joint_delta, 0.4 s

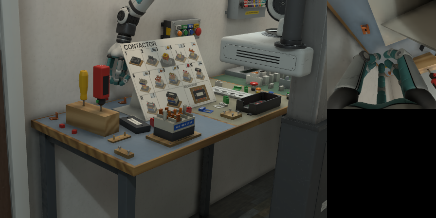R joints -15 54 84 23 41 -106, 645 219 106, -2 26 -97, -23 94 26, 16, tips 0 -16 147, 21 -7 147, 9 13 147, -9 13 147, -21 -7 147. Torso joints 784. Base. Camera -649 1371 548, 64 -71 -30, -73 -68 4

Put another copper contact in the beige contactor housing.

R543514521517457577499t500500500i500500500m500499499r500500501l501500500 B500500500
